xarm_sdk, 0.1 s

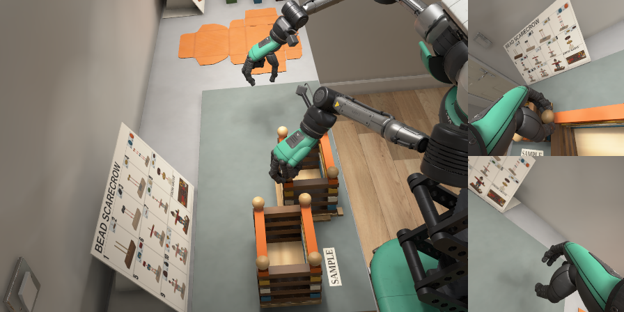R 582 -314 1023, 0 1 -100, 100 0 0, 44, tips 15 17 124, 24 76 125, 7 77 126, -10 40 66, -21 39 60. L 548 92 1009, 0 -1 -100, -93 -37 0, 22, tips 15 -27 125, 24 -64 126, 6 -65 125, -10 -40 59, -21 -40 54. Base. Camera 624 978 1886, 4 -74 -67, -100 3 -10
right.set_servo_cartesian([582.5, -313.7, 1022.9, 180.0, -0.7, 90.0])
right.set_gripper_position(390)
right.move_thumb(14.7, 17.4, 124.0)
right.move_index(24.0, 76.3, 125.1)
right.move_middle(6.5, 76.6, 125.5)
right.move_ring(-9.6, 40.3, 66.1)
right.move_little(-21.3, 39.0, 59.8)
left.set_servo_cartesian([548.1, 92.3, 1009.1, 179.9, -0.5, -68.1])
left.set_gripper_position(194)
left.move_thumb(15.4, -27.2, 124.5)
left.move_index(24.2, -63.5, 126.2)
left.move_middle(6.2, -64.6, 125.3)
left.move_ring(-9.9, -40.4, 59.4)
left.move_little(-21.3, -39.6, 54.0)
base.move(0.0, 0.0, 0.0)

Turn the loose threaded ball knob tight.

right.set_servo_cartesian([582.4, -313.8, 1023.0, 179.9, -0.7, 90.0])
right.set_gripper_position(389)
right.move_thumb(15.0, 17.6, 123.9)
right.move_index(23.9, 76.1, 124.8)
right.move_middle(6.5, 76.0, 124.8)
right.move_ring(-9.6, 40.5, 65.9)
right.move_little(-21.1, 38.9, 59.3)
left.set_servo_cartesian([547.4, 92.5, 1009.7, 179.9, -0.5, -98.6])
left.set_gripper_position(61)
left.move_thumb(16.4, -42.5, 120.6)
left.move_index(22.4, -54.3, 123.7)
left.move_middle(6.2, -58.6, 123.2)
left.move_ring(-9.9, -41.4, 57.3)
left.move_little(-21.3, -40.6, 52.0)
base.move(-0.1, 0.0, 0.0)
